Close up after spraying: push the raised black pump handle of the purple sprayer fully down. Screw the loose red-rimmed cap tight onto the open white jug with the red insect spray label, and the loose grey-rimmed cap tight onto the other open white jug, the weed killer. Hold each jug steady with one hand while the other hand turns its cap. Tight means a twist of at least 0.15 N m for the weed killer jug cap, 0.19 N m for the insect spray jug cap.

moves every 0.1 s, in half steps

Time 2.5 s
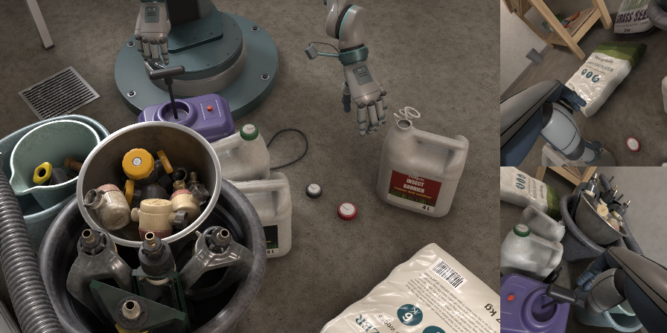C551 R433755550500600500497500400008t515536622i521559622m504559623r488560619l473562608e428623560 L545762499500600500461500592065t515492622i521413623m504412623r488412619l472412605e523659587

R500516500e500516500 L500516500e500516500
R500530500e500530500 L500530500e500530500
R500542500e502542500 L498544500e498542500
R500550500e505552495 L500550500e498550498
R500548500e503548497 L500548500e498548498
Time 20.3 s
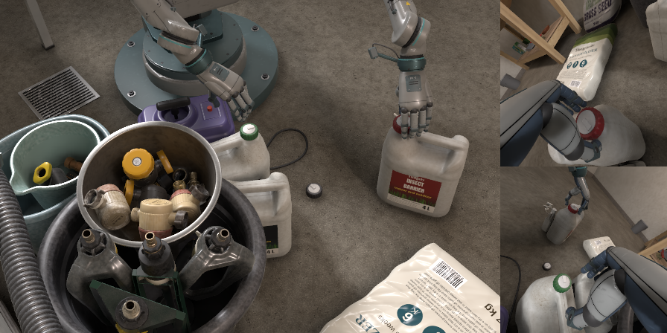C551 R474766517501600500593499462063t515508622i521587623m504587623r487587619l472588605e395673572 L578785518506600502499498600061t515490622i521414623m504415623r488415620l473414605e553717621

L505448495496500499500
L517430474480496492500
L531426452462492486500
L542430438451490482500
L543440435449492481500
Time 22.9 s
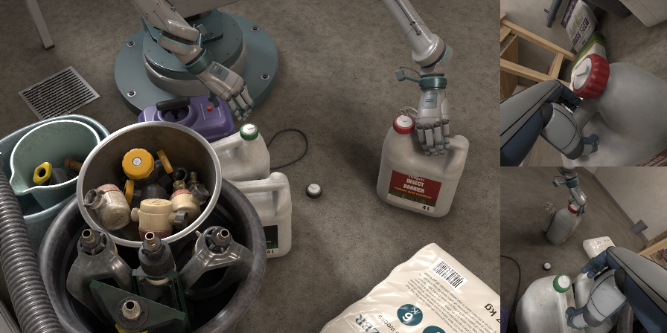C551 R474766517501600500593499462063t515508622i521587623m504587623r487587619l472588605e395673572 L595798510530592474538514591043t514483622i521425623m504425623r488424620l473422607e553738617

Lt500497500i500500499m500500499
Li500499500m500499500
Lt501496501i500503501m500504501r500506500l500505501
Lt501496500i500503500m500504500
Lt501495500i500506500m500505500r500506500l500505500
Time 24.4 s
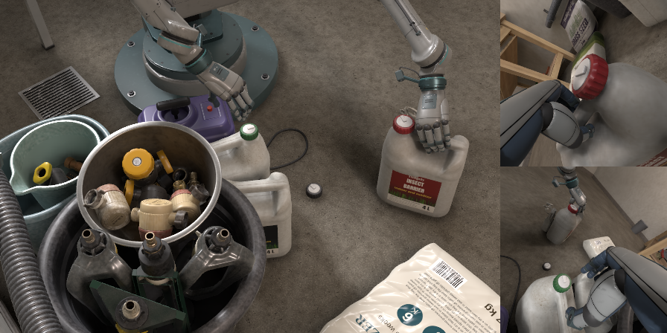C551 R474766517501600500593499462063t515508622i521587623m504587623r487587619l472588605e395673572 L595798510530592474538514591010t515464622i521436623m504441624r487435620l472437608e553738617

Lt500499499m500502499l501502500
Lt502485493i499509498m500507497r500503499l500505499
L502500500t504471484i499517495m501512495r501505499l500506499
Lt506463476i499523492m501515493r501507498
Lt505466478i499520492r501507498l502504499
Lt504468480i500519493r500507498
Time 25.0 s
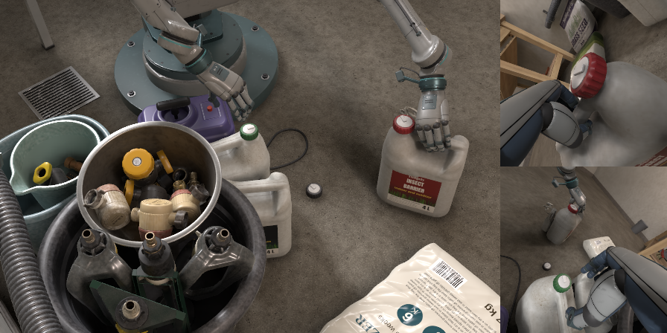C551 R474766517501600500593499462063t515508622i521587623m504587623r487587619l472588605e395673572 L595799510530592473539514591001t516458619i519441622m505444622r488436619l471439608e553738617

Li501519493
L502494500l502503499
L500482500t504468481r501507498
L498466502
L484454510l502501500e515474531
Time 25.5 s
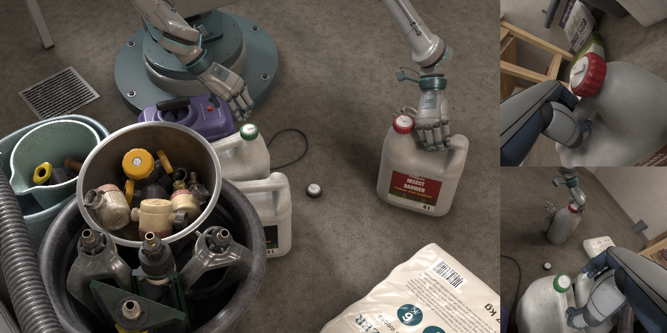C551 R474767517500600500593500462063t515508622i521587623m504587623r487587619l472588605e395673572 L595799511530592474539513591002t517459619i519440622m505444622r488437619l472439607e554737618

L465448516t505466478m500511494r500505499l501498500
L451450519
L444444527
L441450531r500504499
L443458531
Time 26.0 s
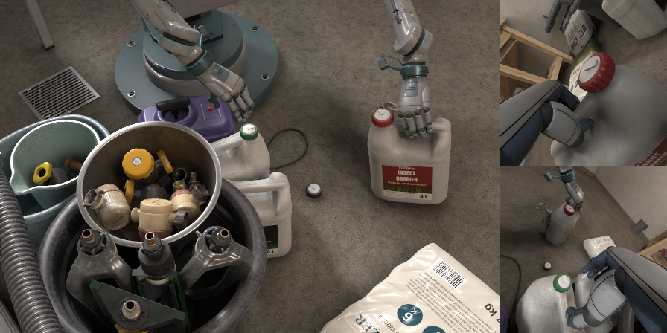C551 R474767517500600500593500462063t515508622i521587623m504587623r487587619l472588605e395673572 L583794518530592474538513592002t520459619i519439622m504446622r487441619l472437607e559729632

L443468531500500502500
L445468530
L447464528r501504499
L447466528e503480530
L447468530
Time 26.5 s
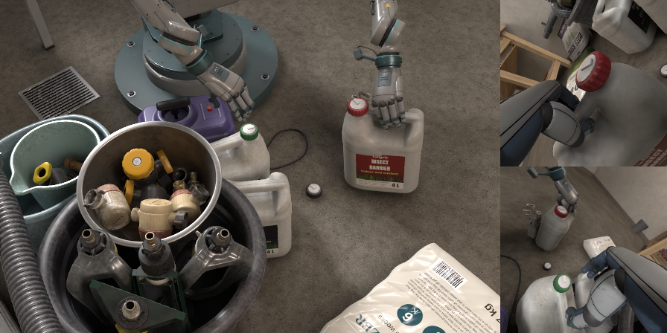C551 R474767517500600500593500462063t515508622i521587623m504587623r487587619l472588605e395673572 L569794527530592474538513592002t521459619i519439622m504446622r488441619l472437607e560722641

L444470533
L443470531
L443472531
L445476530
L451482529
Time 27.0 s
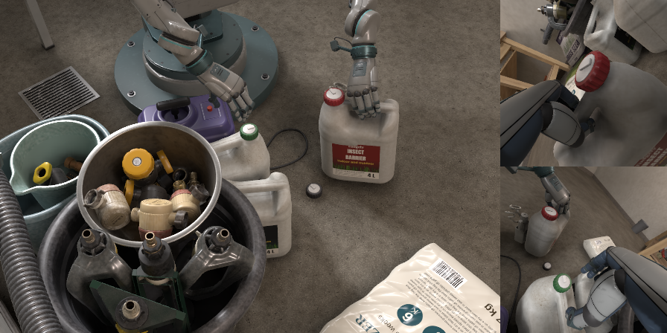C551 R474767517500600500593500462063t515508622i521587623m504587623r487587619l472588605e395673572 L555793535530592474538514592002t521459619i519439622m504446622r488441619l472437607e561721650

L465498520i501522492r500505498
L481512508
L492514502
L494508501i494519493
L495508503
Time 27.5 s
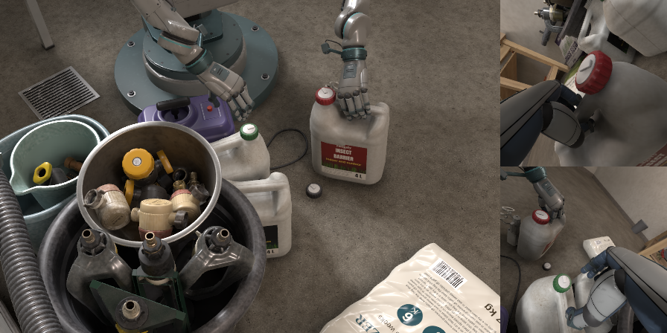C551 R474766517500600500593500462063t515508622i521587623m504587623r487587619l472588605e395673572 L551798537530592473538515592001t520459619i527441622m504445622r487439620l472437607e561723650

hold
hold
hold
L498482502500500500500
L498480502t503467479m501512494
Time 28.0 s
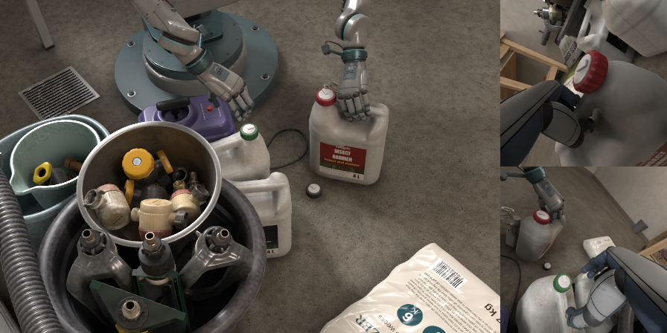C551 R474767517500600500593500462063t515508622i521587623m504587623r487587619l472588605e395673572 L551798538529592474538515592002t520458619i525440622m504444622r487439620l472437607e561723650

hold
hold
L497480503500500500500
hold
hold
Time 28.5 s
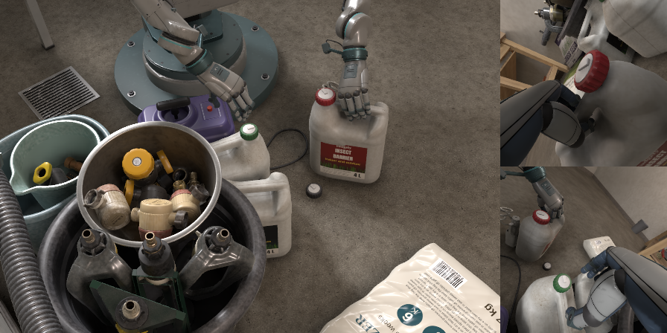C551 R474767517500600500593500462063t515508622i521587623m504587623r487587619l472588605e395673572 L551798538528592473538515591002t522459619i525440622m505445622r487440619l472437607e561723651

hold
Lt501468480m500510495r501505498
L500498498t499483492i497509497m500505497r500502499
Lt500501500i500499500m500499500r500499500
Lt500502500i501498500m500498500r500498500l500497500
Lt501503500i502496500m500497500r500496500l500495500
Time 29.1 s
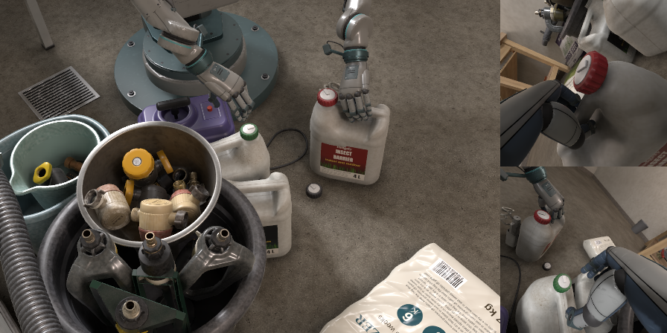C551 R474766517500600500593500462063t515508622i521587623m504587623r487587619l472588605e395673572 L551798537529592473538516591009t522464621i525438622m505442623r487438619l472436607e561723650

Lt498510500i501487501m500485500r500490500l500488500
Lt495516501i498486501m500484500r500490500l500491500
Lt493517500i497493500m499486499r500491500l501495500
Lt495509501i497498500m499495500l500496500
Lt498502501i498500500r500497500
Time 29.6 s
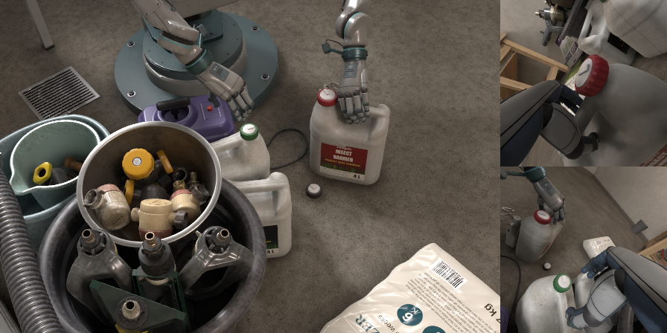C551 R474766517501600500593499462063t515508622i521587623m504587623r487587619l472588605e395673572 L551797538529592473538515591042t516482621i523425623m504425623r487426619l473425607e561723651

hold
Lt500498500i499500500
hold
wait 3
L494490501502500500500
L491482504504500501500
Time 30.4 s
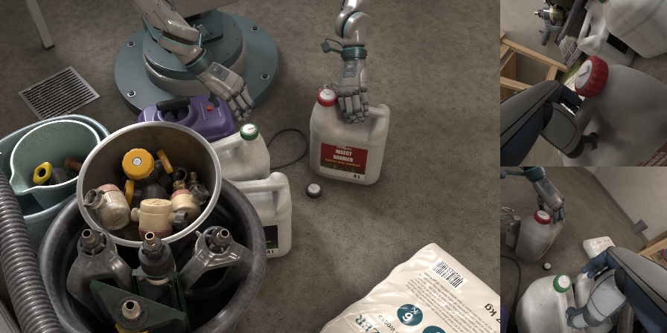C551 R474766517501600500593499462063t515508622i521587623m504587623r487587619l472588605e395673572 L550797538529592474538514592040t515480622i521425623m504425623r487425619l472423607e561723651

L497484503509502512500
L504492499514504526500e499492494
L507492496515504531500e503516493
L508496498517504539500e504528491
L508496498520506547500e503526475
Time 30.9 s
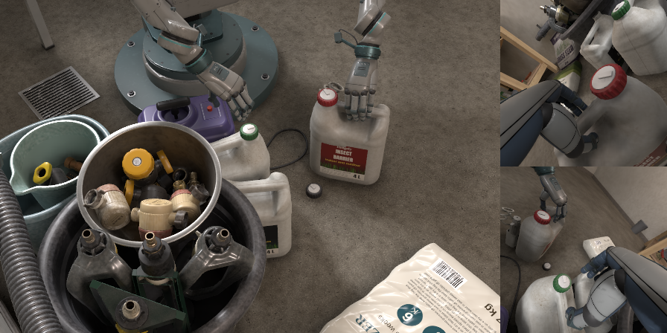C551 R474766517501600500593499462063t515508622i521587623m504587623r487587619l472588605e395673572 L550795539502599487537511592040t515480622i521425623m504425623r487424619l472423607e561724649

L507496496524508552500e499518459
L507496496524506554500
L507496494524506554500
L507498496523506550500
L505500497520506543500
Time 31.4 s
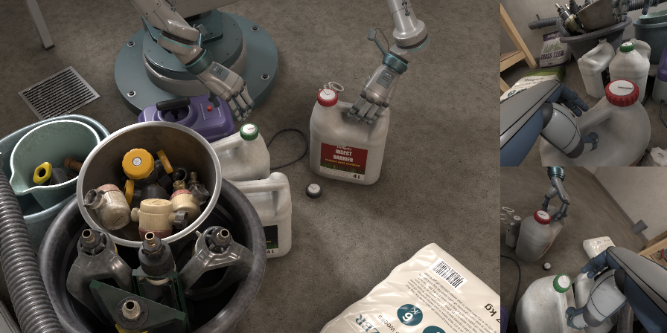C551 R474766517501600500593499462063t515508622i521587623m504587623r487587619l472588605e395673573 L551794539456589510539509592040t515480622i521425623m504425623r487424619l472423607e560729635

L505500497516504533500
L503500497509502521500
L502500500504500509500
hold
hold
L498500500
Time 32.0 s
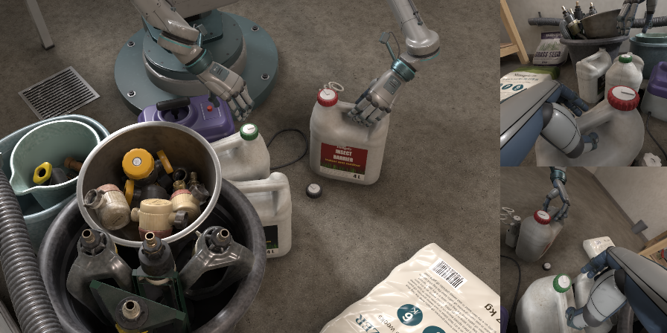C551 R474766517501600500593499462063t515508622i521587623m504587623r487587619l472588605e395673572 L551794538445582516539509592040t515480622i521425623m504425623r487424619l472423607e558733627

L489506498
L480512494
L479518496502498502500
L484516501
L492510502500500500500
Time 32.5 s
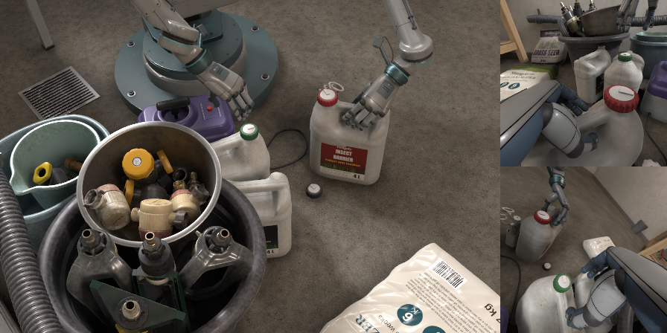C551 R474766517501600500593499462063t515508622i521587623m504587623r487587619l472588605e395673572 L547797538444582516538508592040t515480622i521425623m504425623r487424619l472423607e558734628

hold
hold
hold
Lt500495500i500507500m500505500r500505500l500505500
hold
Li500507500m500505500r500505500l500506500
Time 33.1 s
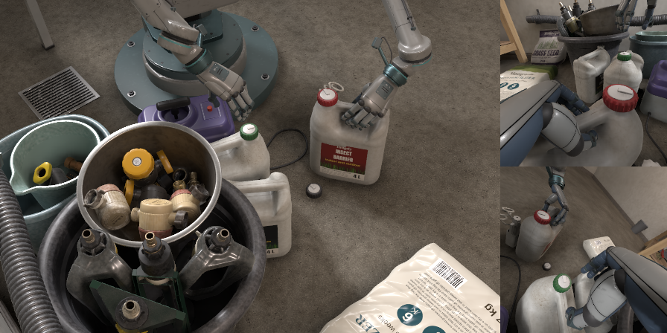C551 R474766517501600500593499462063t515508622i521587623m504587623r487587619l472588605e395673572 L547797538445582516538508592031t515476622i521431623m504429623r488428619l472427607e558734628

Lt500496500i500507500m500505500r500505500l500508500
Lt500496500i500507499m500505500r500505500l500507500
Lt500496500i500507499m500505500r500505500l500506500
Lt500501500m500505500r500506500l500504500
Lm500505500r500506500l500503500
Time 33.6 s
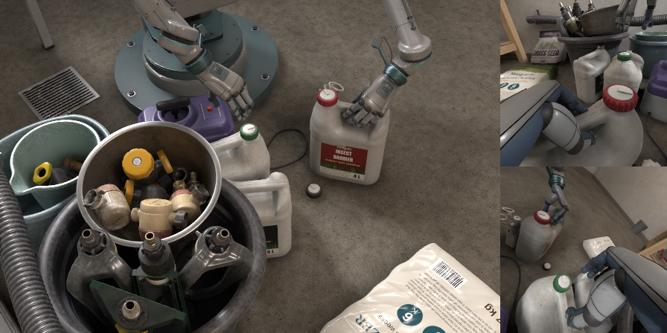C551 R474766517501600500593499462063t515508622i521587623m504587623r487587619l472588605e395673572 L547797538445582516538508592022t515475622i521440622m504437623r488434620l472437607e558734628

Li500497501m500505500r500506500l501503500
Lm500505500r500507500
Lm500505500r499507499l500503500
Lm500506500r499507499
Lm500506500r500507499l500503500
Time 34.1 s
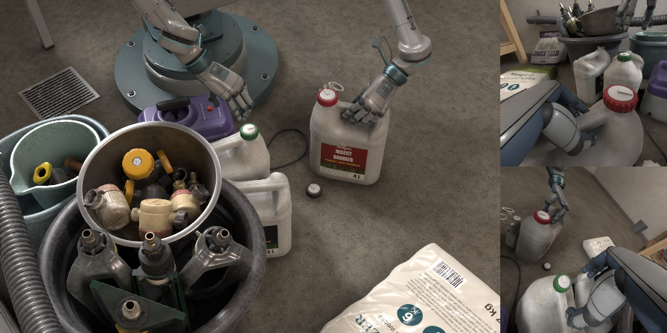C551 R474766517501600500593499462063t515508622i521587623m504587623r487587619l472588605e395673572 L547797538445582515538509592020t515476622i521437623m504445623r487443620l472441607e558734628

Lt501490498i500505499m500502499r500505500l500504500
Lt503473491i499514497m500504497
L500504502t505460481i499521493m500508495
Lt506458477i499521492m501509495r500502499
Lt506457476i498523490m501508496r500506499l500502500
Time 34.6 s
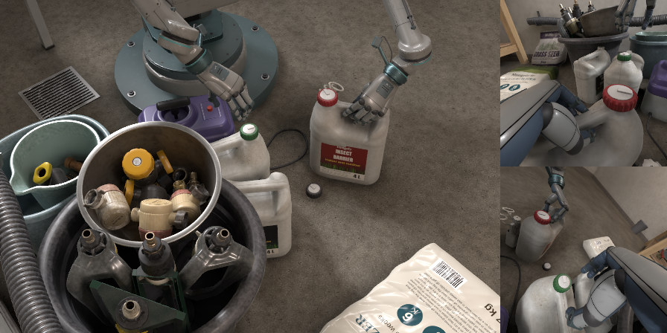C551 R474766517501600500593499462063t515508622i521587623m504587623r487587619l472588605e395673572 L547797538445582514538509592011t515471622i524441622m505451620r488444620l472445607e558734628

R513500505500492500500 L500498500
R534500517500478500500 L498488500l500502500
R562500531500460502500 L498476498t506457476i496524490
R585498541500446500500 L498466498t507457476r500507498
R597498548500438500500 L500458500m500509495r500503499
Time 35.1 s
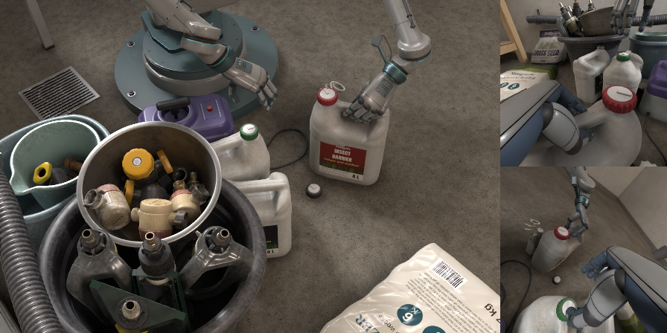C551 R489767524500600500600500494063t515508622i521587623m504587623r487587619l472588605e399678566 L546796539445582516538508592012t511471621i519440622m505448622r488450619l471446607e559733629

R599498550500434498500 L502456502t509458476m500511494l501503499
R601496551500434498500 L502462502r501503498
R599498552500434498500 L506458501
R601496551500434500500 Lm503510495r501505498
R601496551500436500500
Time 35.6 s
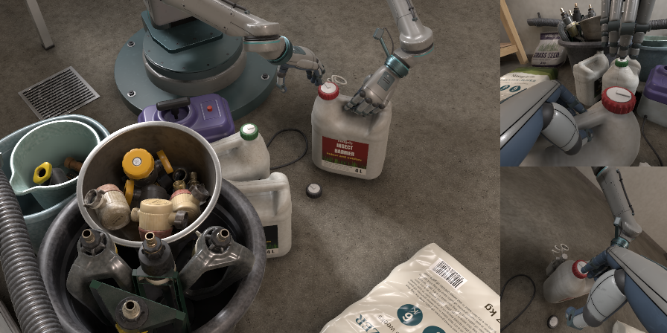C551 R516766538499600500584501554063t515508622i521587623m504587623r487587619l472588605e419694556 L547791540444581516538508592012t510470621i518439622m502449622r488451618l471448606e559731631

R592498547500442498500
R574500537500452498500
R557504526500462498500
R534516517500478498500
R514524507500492498500
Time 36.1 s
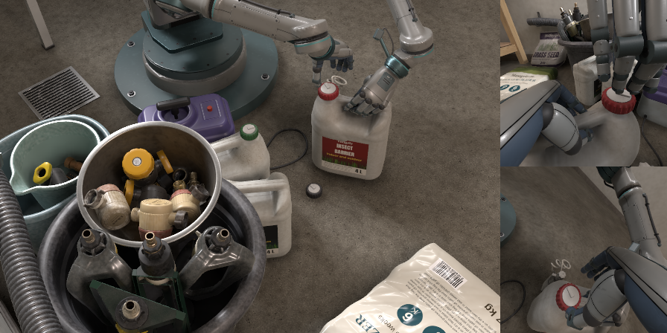C551 R532770546500600501561500580063t515508622i521587623m504587623r487587619l472588605e444716562 L547792540444581516538508592012t510470621i518439622m502449622r488451619l471448606e559731631

R502514500
hold
hold
hold
hold
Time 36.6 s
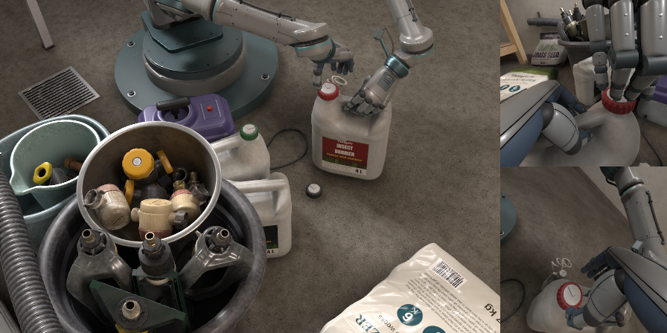C551 R532771546500600500561500580063t515508622i521587623m504587623r487587619l472588605e445718562 L547791540444581516538508592012t510470621i518439622m502449622r488451619l471448606e559731631

hold
L501476496
R498494500 L501472496
R498492500 L503470495
hold
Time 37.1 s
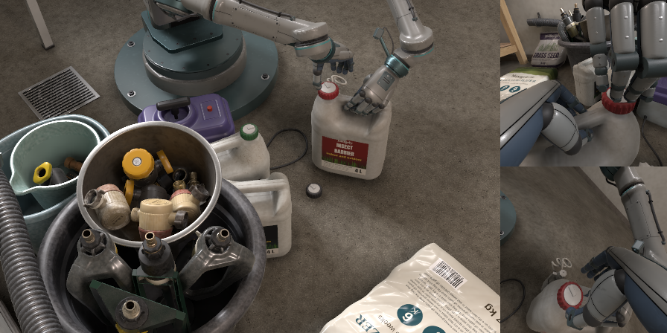C551 R532771546500600500561500580063t515508622i521587623m504587623r487587619l472588605e445718562 L547790539444581516538508592012t510470621i518439622m502449622r488451619l471448606e559731631

hold
hold
R500510500 L502478498
R500526498
R502532498
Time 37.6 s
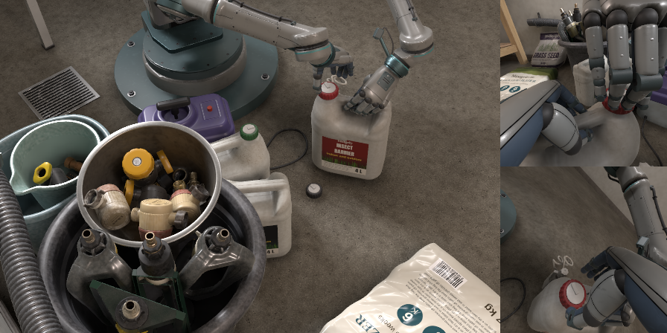C551 R532775545500600500561500579063t515508622i521587623m504587623r487587619l472588605e445719562 L547791539444581516538508592012t510470621i518439622m502449622r488451619l471448606e559731631

R502530498498498498500
R500526500
R498518500
hold
hold
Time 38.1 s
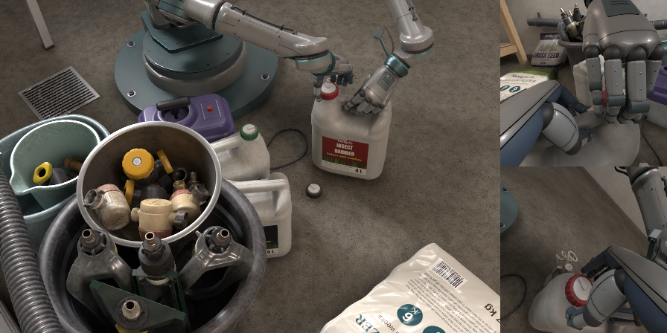C551 R533781545500600500560500580063t515508622i521587623m504587623r487587619l472588605e446722562 L547791539444581516538508592012t510470621i518439622m502449622r488451619l471448606e559731631

hold
Rt500506500i500496500m500494500r500494500l501495501
Rt500512500i500490500m500488500r500488500l501489503
Rm500488500r500488500
Rt500507500i500491500m500489500r500490500l500492502
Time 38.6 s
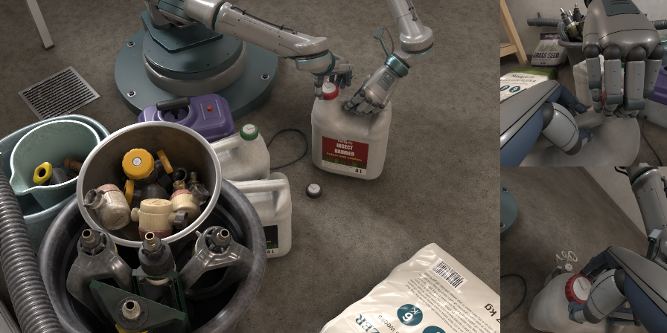C551 R533781545500600500560500580046t514517622i521578623m504576623r487575620l473578607e445722562 L547791539444581516538508592012t510470621i518439622m502449622r488451619l471448606e559731631

Rt501494500i500501500m500499500r500497500l500497500
Rt501506498i500498500m500498499
Rt502520495i500493499m500496498
Rt502527493i500486499m500492498
Rt502523494i499486498m501490497
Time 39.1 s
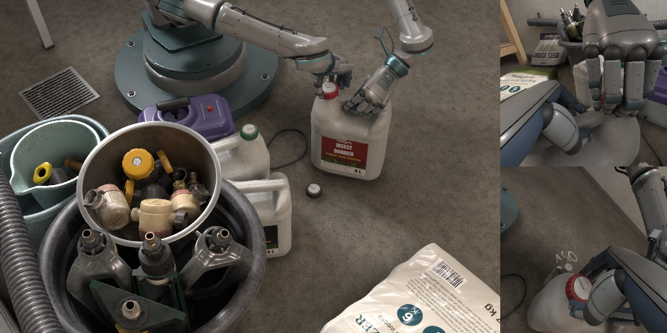C551 R533781545500600500560500580042t515520621i521577623m504577623r487573620l473576608e445722562 L547791539444581516538508592012t510471621i518439622m502449622r488451619l471448606e559731631

Rt502526492i499480496m501484496r500495500l500494500
Rt502526492i499480496m501483496r500494500
Rt502527492i499481497m500484497l500495500
Rt503528491
hold
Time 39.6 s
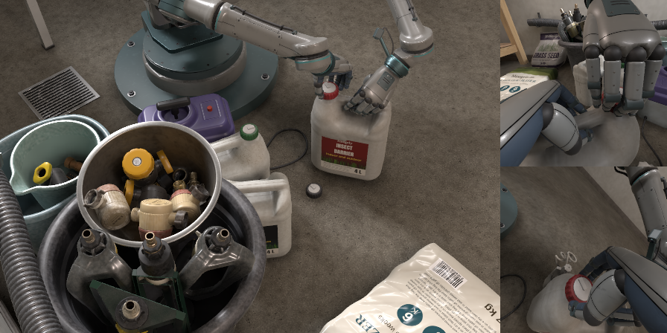C551 R533781545500600500560500580041t515519622i521575623m503574623r487568620l473569608e445722562 L547791539444581516538508592012t510470621i518439622m502449622r488451619l471448606e559731631

Re496512491
Re493522485
Re493522487
R500496502e496520493
Re499520494
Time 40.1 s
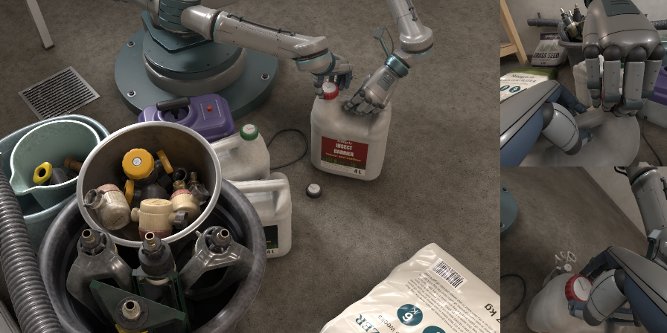C551 R533781545500600500560500580041t516519622i521575623m503574623r487567620l473569608e444727559 L547791539444581516538508592012t510471621i518439622m502449622r488451619l471448606e559731631

Re499522494
Rt501528491e499526494
Re499524496
Re502522498
R500494502e502524502 Le500492500
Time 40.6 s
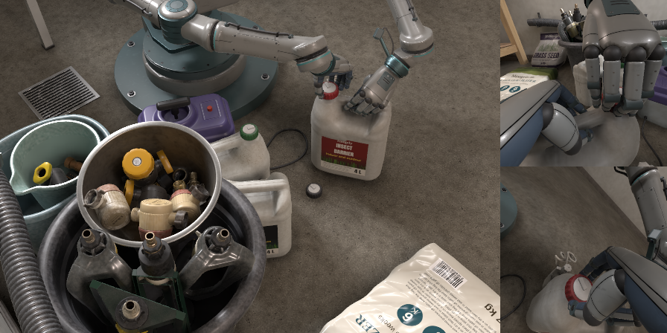C551 R533781545500600500560500580041t516519622i521575623m503574624r487567620l473569608e443733558 L547791539444581516538508592012t510470621i518439622m502449622r488451619l471448606e559731631

Re503526503 Le500492502
Rt500529491e506524507
Re506524509
Re504522509
R500494500498502500500e504520507
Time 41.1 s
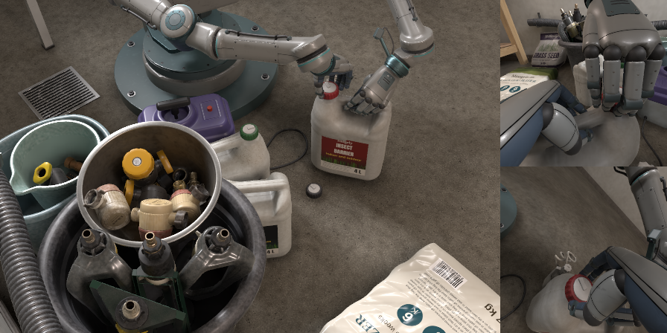C551 R533781545500600500561500580041t516519622i521575623m503574624r487567620l473569608e444740560 L547791539444581516538508592012t510471621i518439622m502449622r488451619l471448606e559731631

R500494500498522500500e478534484
R500494500498546500500
R500496500498570498500e426544451
R501500504500584498500
R498500502500590498500e435518463
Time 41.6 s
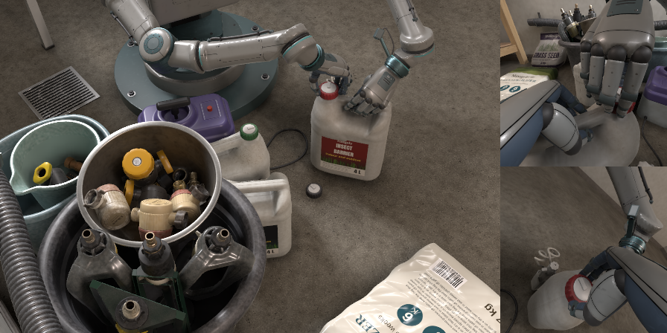C551 R533781545500600500594500535041t515519622i521575623m503574624r487567620l473569608e431750551 L547791539444581516538508592012t510470621i518439622m502449622r488451619l471448606e559731630

R498496502500592500500
R500498502500594500500e471486482
R500498502498592500500e496480493
R500498500498594500500 L503476497499500496500
R500496500500594500500e531470510
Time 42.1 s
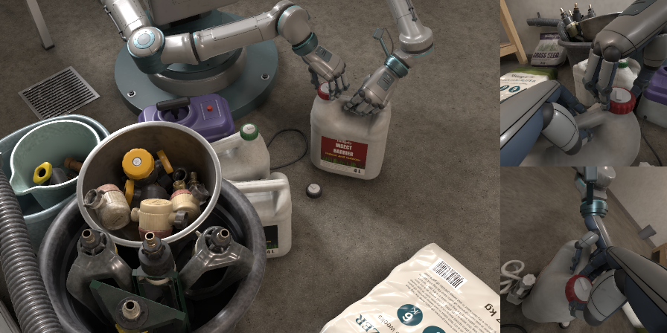C551 R533781545500600500587500452041t515519622i521575623m503574624r487568620l473569608e424746547 L547791539444581516538508592012t510470621i518439622m502449622r488451619l471448606e559731631

R500496500500594500500t501528491i499483497m502485495
R502496500500594500500
R500494498498594500500
R500494498498590500500e568472549
R500494500498558500500
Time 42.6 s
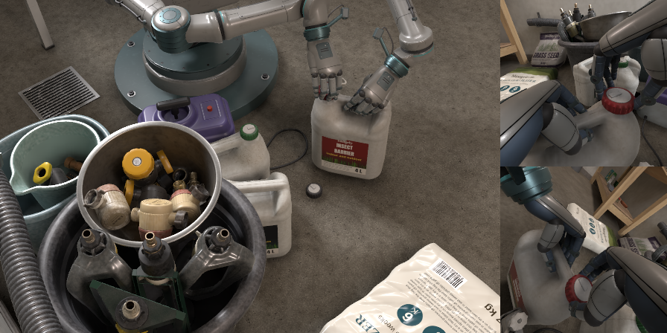C551 R534781544500600500523500403041t514519622i521575623m504574624r487568620l473569608e439737555 L547790539444581516538508592012t510470621i518439622m502449622r488451619l471448606e559730631

R500494502500522500500 L504478499
Rt502526492i499484497m500486496
Rt501520495i499488498m500488496
hold
hold
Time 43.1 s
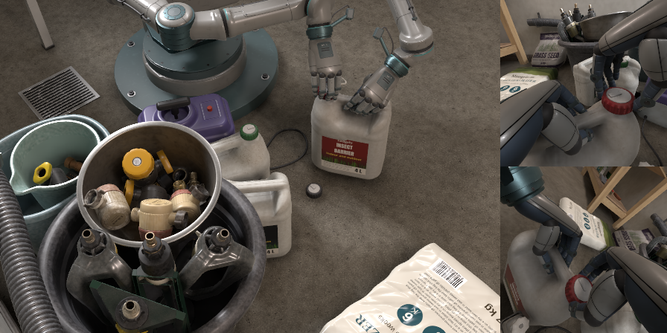C551 R534781544500600500519500402042t514518622i521575623m504574623r487568620l473569608e442737557 L547790539444581516538508592012t511470621i518439622m502449622r488451619l472448606e559730631

Rt501512498i499494500m501493499
Rt500501500i500499500m500499500
Rt500498500i500502500m500502500r500502500l500502500
Rt500497500i500504500m500504500r500505500l500505500
Rt500493500i500509500m500510500r500512500l501511499
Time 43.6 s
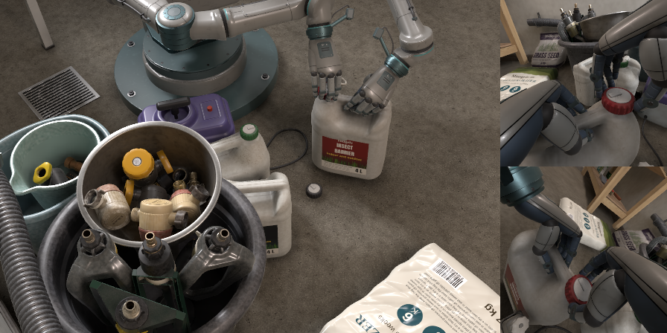C551 R534781544499600500519500402049t514514622i521579623m504578624r487571620l472573608e442737557 L547791539444581516538508592012t510470621i518439622m502449622r488451619l472448606e559730631

Rt501490499i500512499m500512499r500514500l500516497
Rt501494500i500507500m500508499r500514500l500513497
Rt500499500i500502500m500502499
R498496500500482500500t500501500
R497498503500442500500t500501500e449516462
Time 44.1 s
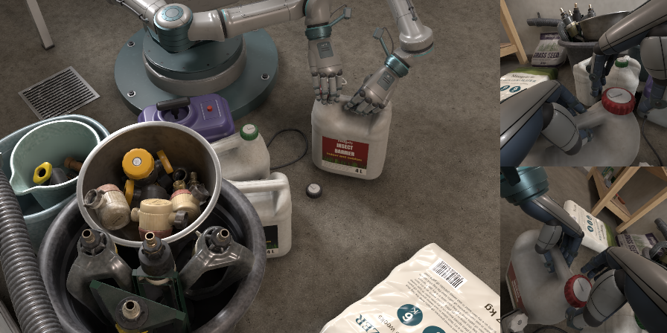C551 R534781545499600500530501405064t515508622i521587623m504587623r487587620l473588605e440737556 L547791539444582516538508592012t510470621i518439622m502449622r488451619l472448606e559730631

R495498503502410498500e430532450
R495496503502398498500
R497494503500398498500e438534469
R498496500500400498500
R498496500502400500500e476532493
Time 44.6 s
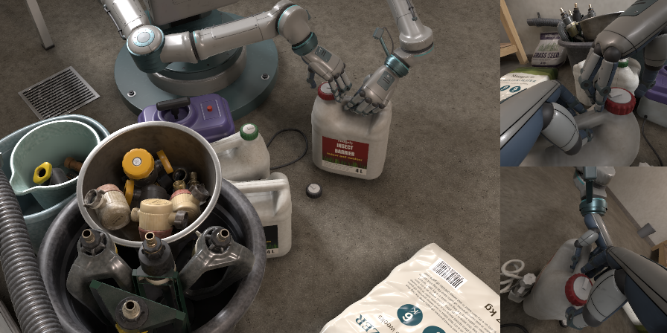C551 R533781545499600500594501466063t515508622i521587623m504587623r487587620l473588605e424744546 L547791539444582516538508592012t510470621i518439622m502449622r488451619l472448606e559730631

R498494500502400500500
R498494500502402498500e517526513
R498494500502400498500
R498496500502402500500e561498536
R500492500500416498500
